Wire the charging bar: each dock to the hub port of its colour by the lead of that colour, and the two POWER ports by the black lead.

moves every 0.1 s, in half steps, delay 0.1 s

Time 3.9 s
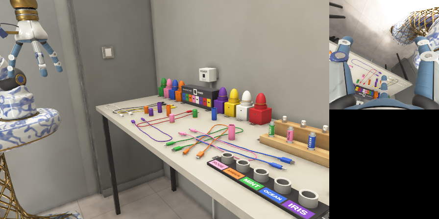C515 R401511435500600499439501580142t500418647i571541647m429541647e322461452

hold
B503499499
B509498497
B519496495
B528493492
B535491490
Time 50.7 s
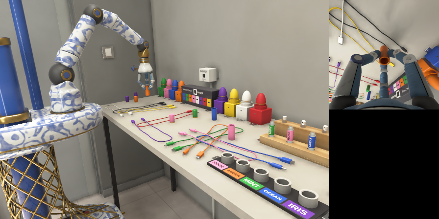C515 R465559612501600499586500551019t500483648i516508649m484508648e414457563

R445508599
R445514597
R450528588
R458542574
R474546545
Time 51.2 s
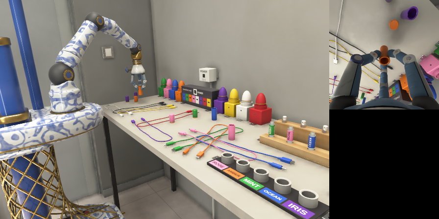C515 R451565636500600499586500551019t500483648i516508649m484508648e411466576

R491538516
R500522500
hold
hold
hold
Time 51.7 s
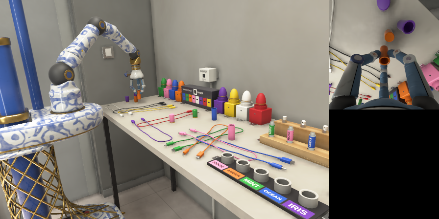C515 R450570638500600500586500551019t500483648i516508649m484508648e412468579

hold
hold
R502512496
R502524494
R502528496
R500524500
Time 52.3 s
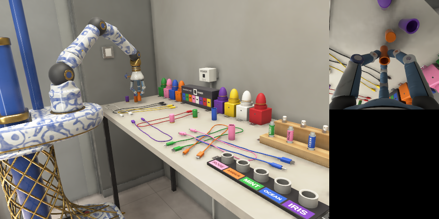C515 R450574638500600500586500551019t500483648i516508649m484508648e413469580

R500518500
R500512500
hold
hold
Rt500489500i509505500m491505500
Rt500481498i512507499m488507499
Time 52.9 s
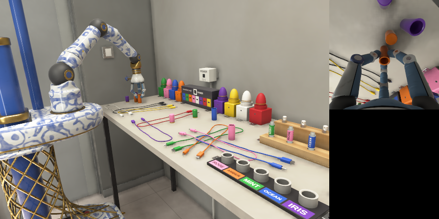C515 R450577638500600500586500551019t500483648i516508648m484508648e413471580

Rt500485496i511507498m489507498
R500500500t500482498i514508499m486508499
Rt500493501i508505500m492505500
Rt500498502i504503500m496503500
Rt500503501
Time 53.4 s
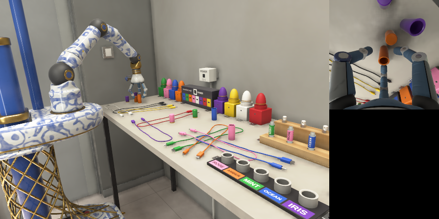C515 R450577638500600500586500551058t500460646i531518647m469518647e413471580

hold
Rt500502500
hold
hold
R500474500
R502444494
